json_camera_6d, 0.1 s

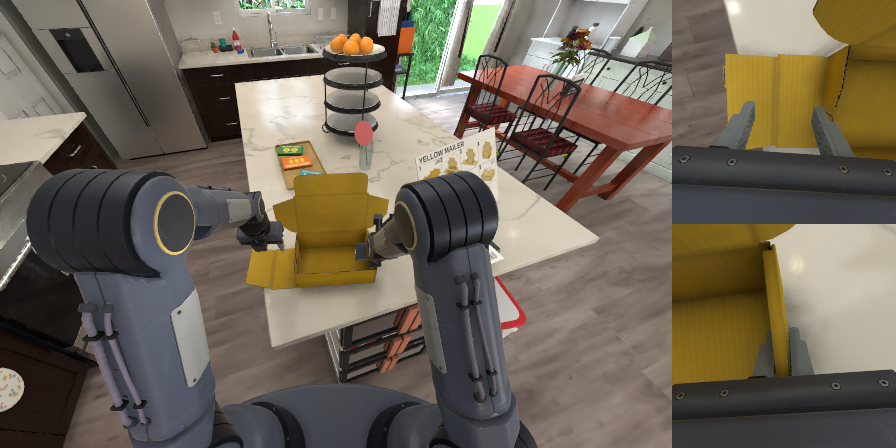R 109 103 815, -3 23 97, 100 -2 3, 10. L -197 69 735, 1 47 88, 100 -3 0, 59. Base. Head 0 46. Camera 683, 0 -70 -72
{"right": {"position": [0.109, 0.103, 0.815], "rotation": [-0.026, -0.974, 0.226, 0.999, -0.019, 0.032], "gripper": 0.010}, "left": {"position": [-0.197, 0.069, 0.735], "rotation": [-0.031, -0.883, 0.468, 0.999, -0.035, 0.001], "gripper": 0.059}, "base": [0.000, 0.000, 0.000], "head": [-0.001, 0.800]}

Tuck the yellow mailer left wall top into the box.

{"right": {"position": [0.108, 0.105, 0.820], "rotation": [-0.022, -0.978, 0.208, 1.000, -0.018, 0.019], "gripper": 0.007}, "left": {"position": [-0.228, 0.072, 0.737], "rotation": [-0.032, -0.804, 0.594, 0.999, -0.040, 0.000], "gripper": 0.059}, "base": [0.000, 0.000, 0.000], "head": [-0.002, 0.800]}
